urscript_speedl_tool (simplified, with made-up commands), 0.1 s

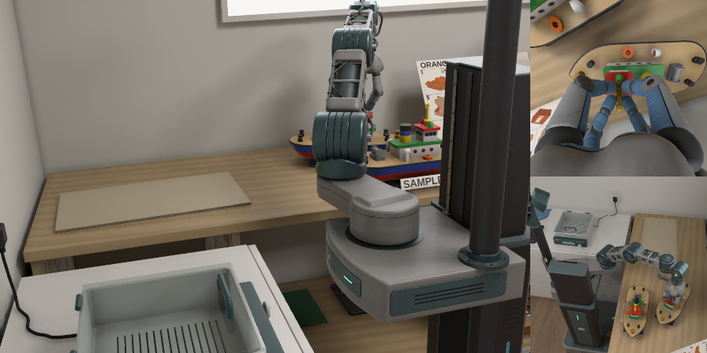R 278 378 1724, 0 100 0, -57 0 82, 20, tips 0 -19 157, 20 0 157, 0 20 157, -18 0 157. Base. Camera 557, -1 32 95, 100 4 0

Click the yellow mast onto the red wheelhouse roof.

speedl(in_tool([0.000, 0.000, 0.000, 0.00, 0.00, 0.00]), a=5)
rq_move(221)
set_thumb([0.000, 0.000, 0.000])
set_index([-0.014, 0.000, -0.003])
set_middle([0.000, 0.000, 0.000])
set_ring([0.000, 0.000, 0.000])
set_base([0.000, 0.000, 0.00])
